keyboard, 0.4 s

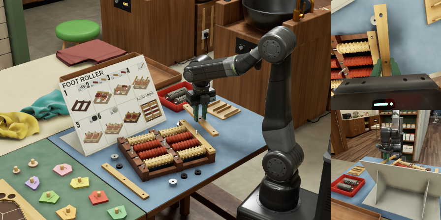R 133 1064 1863, 0 100 0, 91 0 41, 24. Base. Camera 1168, 0 48 88, 100 1 0

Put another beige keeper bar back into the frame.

> a75 r4 s60 x10
